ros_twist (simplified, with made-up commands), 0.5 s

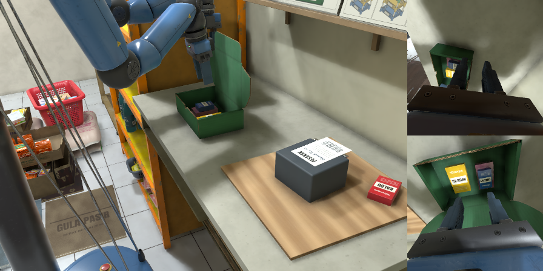R 503 -9 1014, 14 -2 -99, 17 99 0, 48. L 613 151 1042, -10 -20 -97, 98 -16 -7, 31. Base. Camera -18 -949 1401, 41 77 -48, 86 -50 -6

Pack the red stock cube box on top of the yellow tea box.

right_twist: {linear: {x: -0.059, y: -0.263, z: 0.006}, angular: {x: -0.03, y: -0.07, z: 0.13}}
right_gripper: {position: 0.063}
left_twist: {linear: {x: 0.000, y: 0.000, z: 0.000}, angular: {x: 0.00, y: 0.00, z: 0.00}}
left_gripper: {position: 0.031}
cmd_vel: {linear: {x: 0.000, y: 0.000}, angular: {z: 0.000}}
